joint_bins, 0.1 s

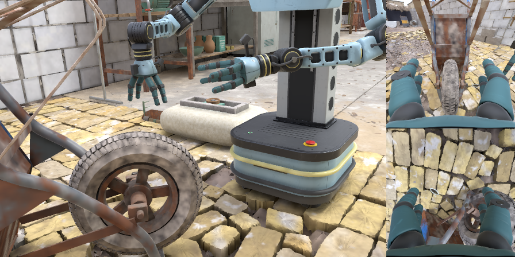R joints 28 44 -34 85 50 -89 -70, 481 -330 440, 0 0 -100, 0 100 0, 112, tips 19 -66 131, 19 66 131, -19 66 131, -19 -66 131. L joints 13 23 -43 95 17 -8 98, 557 -5 548, 76 -63 -14, -64 -77 0, 112, tips 19 66 131, 19 -66 131, -19 -66 131, -19 66 131. Torso joints 368. Camera 1303 542 722, -73 -60 -32, -62 78 -5

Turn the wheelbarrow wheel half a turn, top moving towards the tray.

128 128 128 128 128 129 128 255 128 128 128 128 128 128 128 128 128 128 128 128 128 128 128 128 129 128 127 255 128 128 128 128 128 128 128 128 128 128 128 128 121
